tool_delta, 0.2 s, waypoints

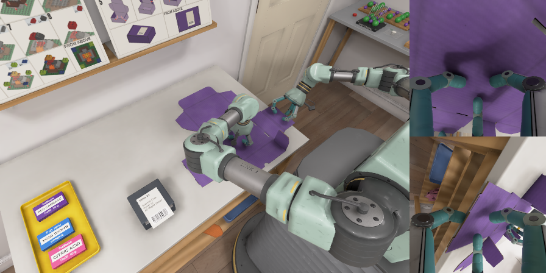R 371 822 727, -52 76 -39, -61 -65 -46, 44, tips 0 -31 133, 26 15 132, -26 15 132. L 167 821 605, 6 98 16, -99 8 -11, 44, tips 0 30 131, 25 -15 130, -26 -15 132. Base. Camera 1624, 2 80 59, 100 -2 0

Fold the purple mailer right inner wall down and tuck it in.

R499500500500500500501t500500500i500500500m500500500 L503501510501500500487t500495500i493504498m508505496 B500500500
